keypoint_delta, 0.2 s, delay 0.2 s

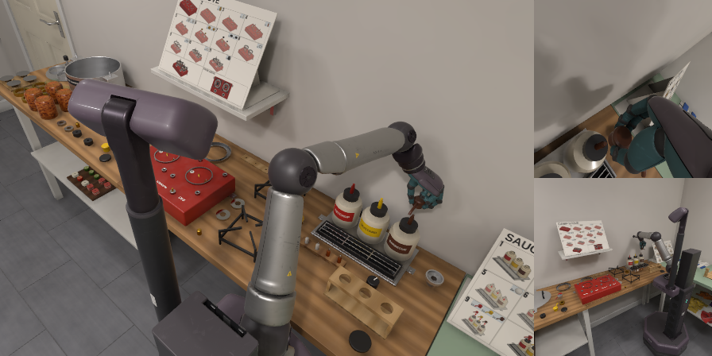R 472 712 752, 0 100 0, 96 0 -28, 20, tips 16 28 124, 24 64 125, 6 63 125, -10 43 56, -22 42 51. Base. Camera 942, 3 65 76, 100 -5 0

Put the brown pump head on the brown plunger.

R497523501519501495491499502t502521493i498488496m500492497r500499500l501499501 B500500500
